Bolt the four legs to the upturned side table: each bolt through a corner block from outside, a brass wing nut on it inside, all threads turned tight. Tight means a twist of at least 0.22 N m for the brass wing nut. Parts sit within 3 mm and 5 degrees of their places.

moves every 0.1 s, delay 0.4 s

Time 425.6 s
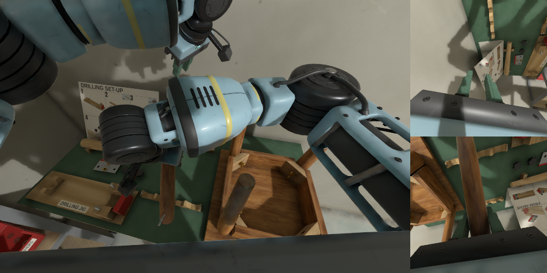C548 R475588306506591542403496523037e546536304 L483551358469587539441515420028e435516295

R487479501501501505500 L470517522501500464500e441538491
R490481503500500504500 L466519526504499466500
R492485504500499504500 L465520528506497471500
R494489505500499504500 L469519527506495477500
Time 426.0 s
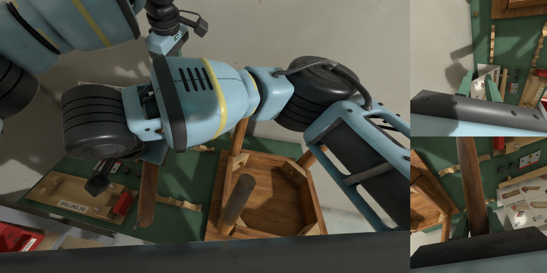C548 R467579305497591541405485526036e543534302 L477556362514595529459532415028e417527295

R496493505 L478515520505494484500
R497496504499499502500 L486510514503495491500
L494505507502498496500
hold
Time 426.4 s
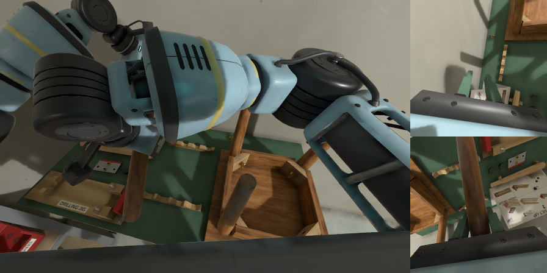C548 R463572306492590542405480525036e542531302 L463564374551578537481552417028e398544289

L500500500500500500500
L500500499
B500500499
B499496491
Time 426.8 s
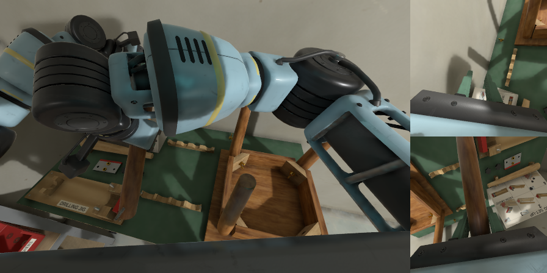C548 R462571307490590542406478525036e542531302 L459566377556572541489556418028e396548288

B497490477
B494484460
B492479447
R502498499 B491475437
B491473433
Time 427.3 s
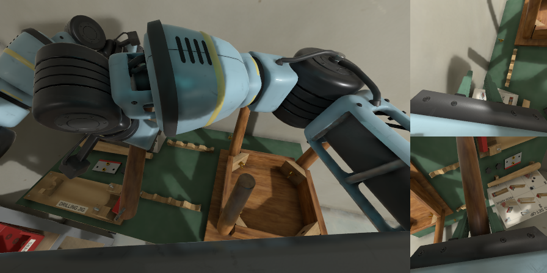C548 R463571307490590542406479525036e545531301 L459567377556572541490556417028e399548289

B491473433
B491476438
B492480447
L498499499 B494484460
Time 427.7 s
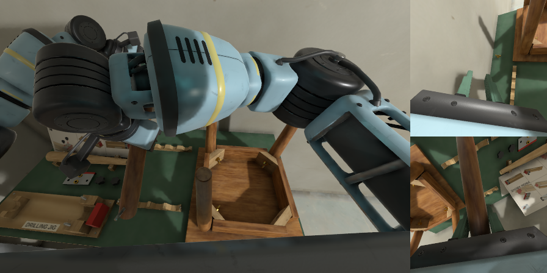C548 R462571307490590542406478525036e546531300 L459566377556572541489555417028e400548290

B497490476
hold
hold
hold
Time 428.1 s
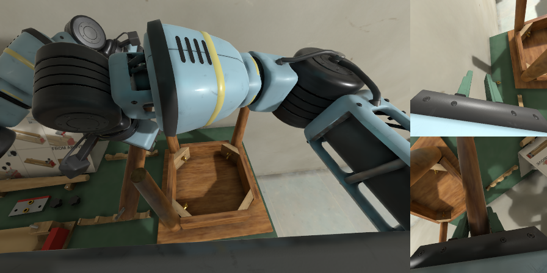C548 R462571307490590542406478524036e543531301 L459566377556572541489555417028e397548289

hold
hold
hold
hold
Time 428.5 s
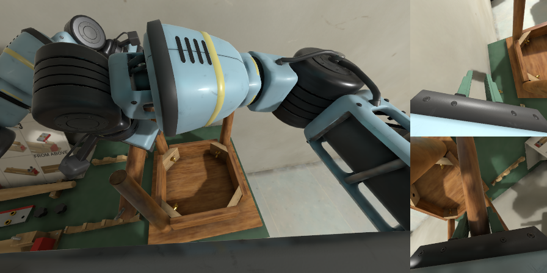C548 R462571307490590542406478525036e542531302 L459566377556572541490555417028e396548287

hold
L499502500501499499500
L497506501501499498500
L491516501503497496500
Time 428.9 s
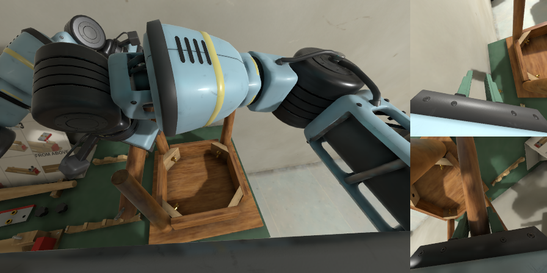C548 R462571307490590542406478525036e542531302 L459566377556572541489555417028e396548288

L485526503506494493500
L480538503509491491500
L477547503512489489500
L477554502513488489500
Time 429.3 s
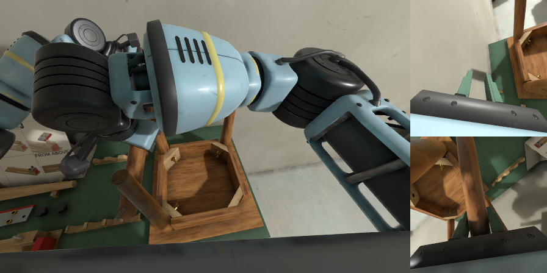C548 R462571307490590542406478525036e542531302 L458568378557570543492557418028e393551286

L478555501513486491500e484535471
L480553501512484492500
L483549501509484493500
L488543501505485494500e512544482
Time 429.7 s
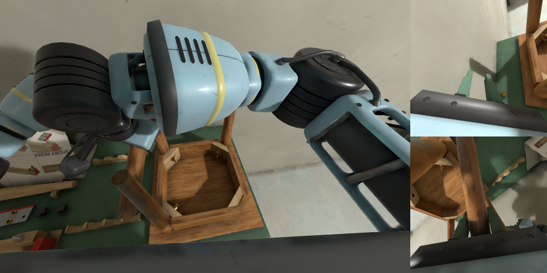C548 R462571307490590542406478525036e542531302 L449586379559554560512568428028e384568274

L490537501502485495500e521550482
L489537501496482495500
L490538502490478493500
L492537502483476490500
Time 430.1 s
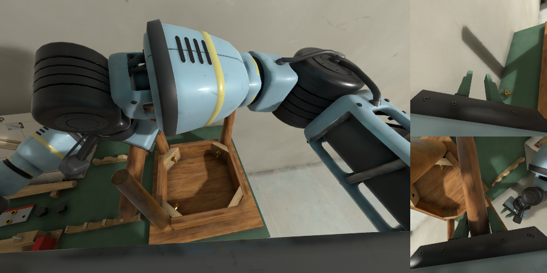C548 R462571307490590542406478525036e542531302 L441608379548537580536575444028e383583265

L497533500477477488500e549530503
L503528498473480486500e549519511
L509525495470484484500e541506519
L513518494472488484500e533496523
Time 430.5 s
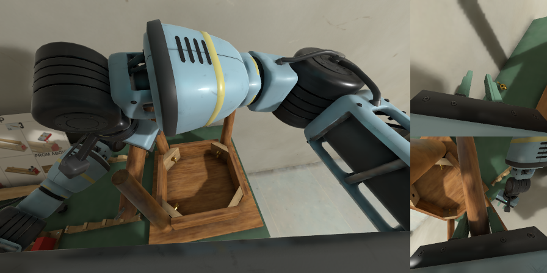C548 R462571307490590542406478525036e542531302 L437625380527541587558565451028e398602260

L516514493475492484500
L514508495481495487500
L509505496488498492500
L504502498494499496500
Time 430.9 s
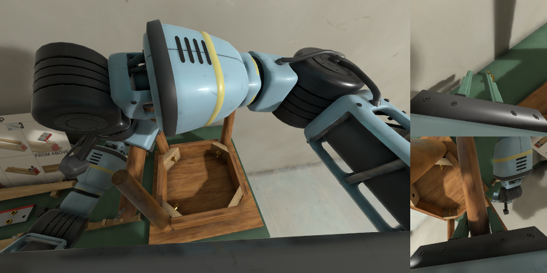C548 R462571307490590542406478525036e542531302 L438636378517569570582529451028e416606266

L502500499497500498500
L501500499498500499500
hold
hold
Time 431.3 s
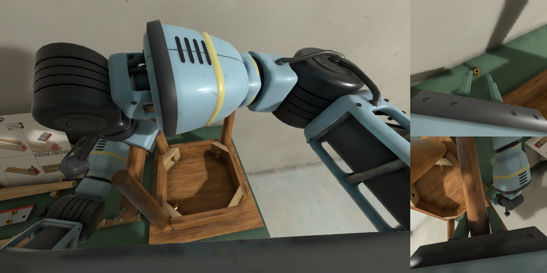C548 R462571307490590542406478525036e542531302 L443640376526581552588502453028e420603272

hold
L501503501500499500500
L502508503500498500500
L502513504500498500500
L502516505500498500500
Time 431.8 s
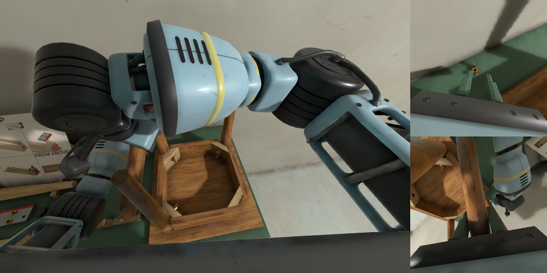C548 R462571307490590542406478525036e542531302 L443640376527582551588500453028e420602273

L502515504500498500500
L502512504
L501508503
L500505501
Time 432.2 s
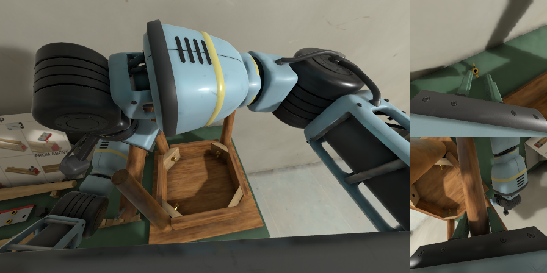C548 R462571307490590542406478525036e542531302 L444646378526582551590500456028e422602273

hold
L500501500
L500500500500500500472
hold
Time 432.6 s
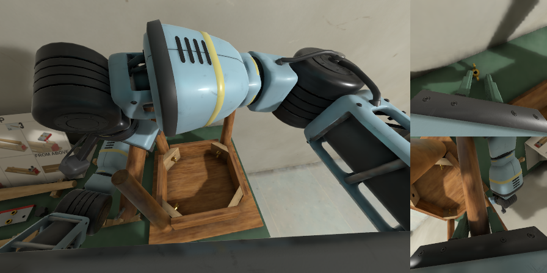C548 R462571307490590542406478525036e542531302 L444650379525582551590500456028e424602274

hold
L500500500
hold
hold
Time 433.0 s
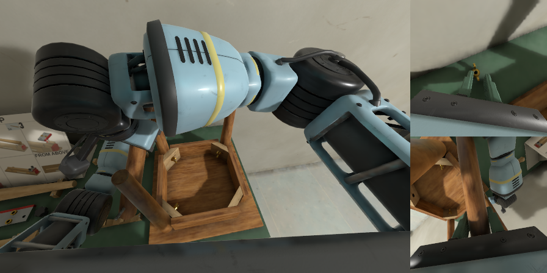C548 R462571307490590542406478525036e542531302 L444650379525582551590500456010e424602274

L501495500
R501498500 L500488499
R505496502501500500500 L497479494502503501500
R511492506503500500500 L493474485503508503500
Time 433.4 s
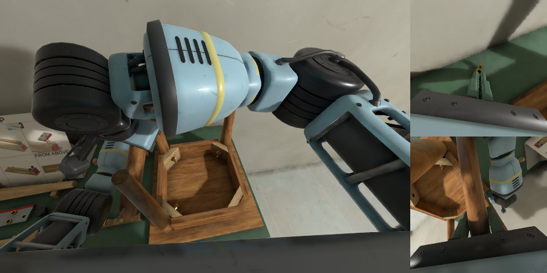C548 R462571307490590542406478525036e542531302 L444650379525582551590500456003e424602275

R519487511505499500500 L487474473505515506500
R527483515508497500500 L483477462508522509500e461512468
R531484517510495500500 L482482454511528512500e453511460
R531487516512493499500 L483485450513531514500e452507455
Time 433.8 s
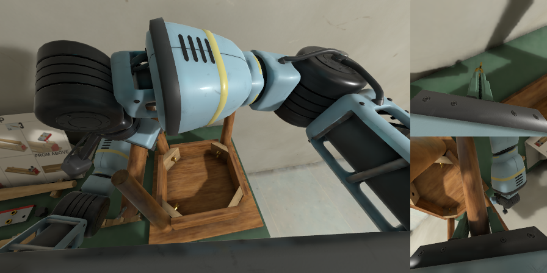C548 R465570309490589544405478524036e544530302 L443642376526581552588503452003e420604271

R526495512513490498500 L487487451515531515500e456502454
R520502507513487497500 L492486457518530516500e460496456
R513510503513483496500 L498487463520528516500
R508516499514479495500 L503487467521526516500
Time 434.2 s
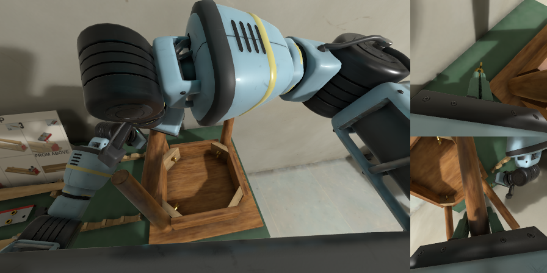C548 R477564316487582556404476513036e558527304 L435633357532578554561527425003e402608255

R502520493514476494500e520506500 L508487472521524516500
R498523489513473494500e519506499 L513488477522523516500
R496522487513471494500e522509499 L516489482521521514500
R495521486512470495500e523512498 L518490485520519512500
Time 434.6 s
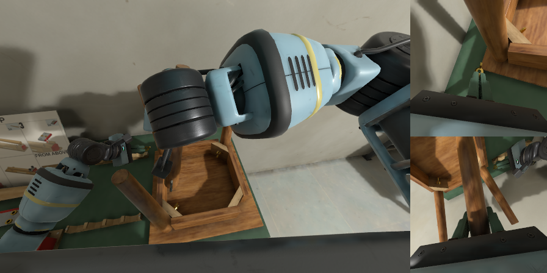C548 R484568318476569568403482484036e570528304 L434627340537570561517560422003e387606237

R494518485511470495500e523509497 L520491488519517511500
R494515484510470495500e522505495 L521492490518516511500
R495513483510469495500e524501494 L520492492517516510500
R496511482509469496500e524497493 L521493492515515510500
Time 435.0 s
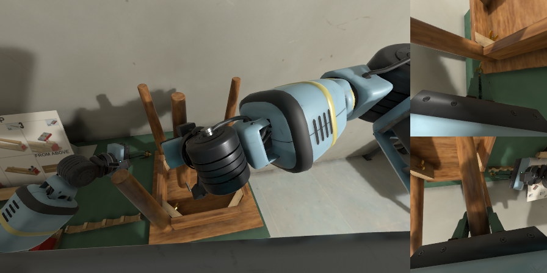C548 R482577313452558566418498442036e579532304 L441621331544558569479581446003e380602227

R497509482508469496500e520491492 L522494493515515510500
R499505482507468496500e518482491 L523493493515516509500
R501503482506468496500e510474490 L523497493514516509500
R503500482505468497500e503464490 L523497493514516510500
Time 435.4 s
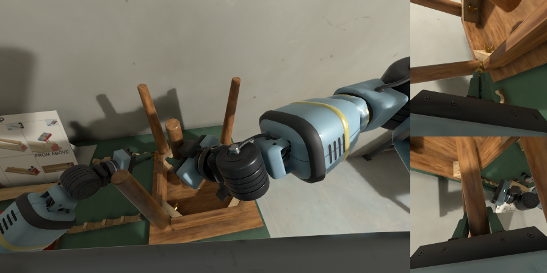C548 R479584305429554546453514413036e589533301 L450618327552547571456586475003e378600225

R505496482505467497500e493453489 L524496493514517510500
R508496481504467497500e482447487 L525499492513518510500
R510487483504467498500e476447485 L524494494514519511500
R515491483502467497500e475459486 L526502491512519512500
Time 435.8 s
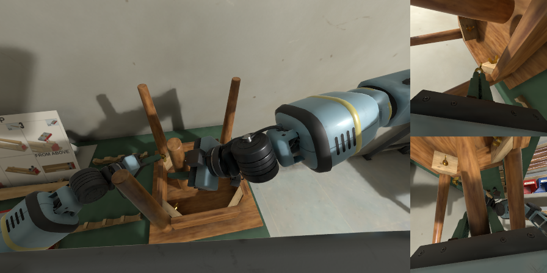C548 R479586297417554513501525403036e594523298 L460616325563540567441580508003e375597229

R518484484502467497500e481469488 L525497493513519511500
R521483484501467497500e490486494 L526501491512521511500
R524481485501467497500e500499499 L525501492512521512500
R527480486500467498500e507508503 L526503491511522512500
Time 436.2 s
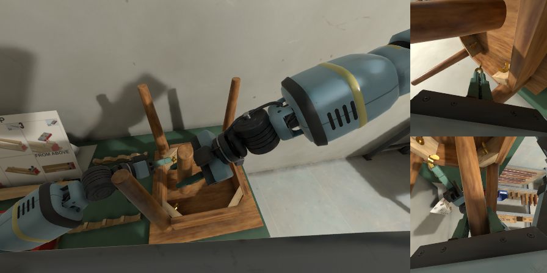C548 R484583289423558475548528417036e586503292 L472615321574538556436565540003e374592239

R531477488499467497500e507513506 L527503490511523512500
R535476490498467497500e504512506 L527504490511524512500
R539477491498467497500e499505503 L527506490511525511500e517494530
R541479492498467496500 L526507491511525510500e520495530
